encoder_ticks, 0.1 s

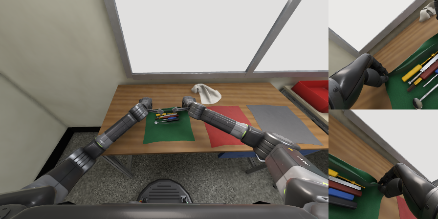R joints 49 35 -67 97 7 -60 67, 572 -136 893, 32 1 -95, 95 4 32, 0, tips 17 35 124, 21 49 125, 4 47 125, -13 47 122, -27 85 109. L joints 34 23 -48 98 0 -65 49, 560 94 894, 32 -2 -95, -95 6 -32, 0, tips 16 -35 125, 21 -49 125, 3 -50 125, -12 -47 122, -28 -49 109. Torso joints 356. Base. Head 0 49. Camera 74 -1 1445, 65 0 -76, 0 -100 0
2600,2447,1281,3155,2130,1362,2809,0,17,35,124,21,49,125,4,47,125,-13,47,122,-27,85,109,2435,2305,1506,3163,2048,1314,2611,0,16,-35,125,21,-49,125,3,-50,125,-12,-47,122,-28,-49,109,356,0,0,2048,2047,2601

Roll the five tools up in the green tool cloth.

2562,2463,1288,3197,2039,1369,2856,0,18,60,113,19,34,118,5,41,122,-13,47,122,-27,84,109,2400,2316,1505,3200,1974,1341,2643,0,18,-64,112,19,-34,118,4,-42,121,-12,-47,122,-28,-49,109,356,0,0,2048,2047,2601
